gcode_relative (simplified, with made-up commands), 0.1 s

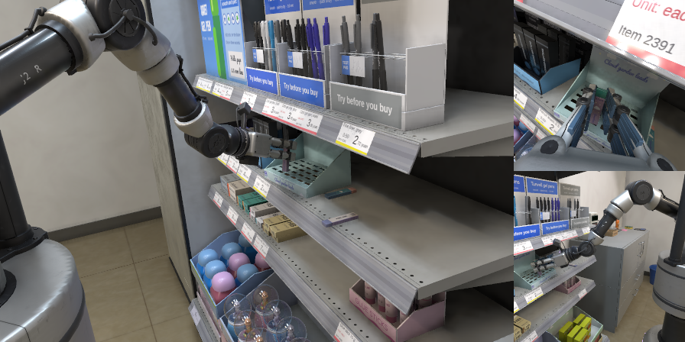R 181 762 90, 34 86 -37, 94 -34 6, 19. Camera 570 -254 412, -40 86 -32, 92 39 -10

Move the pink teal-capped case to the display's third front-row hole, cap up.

G91 G1 X1.3 Y1.3 Z-2.5 A0.0 B0.0 C0.0 S13.6
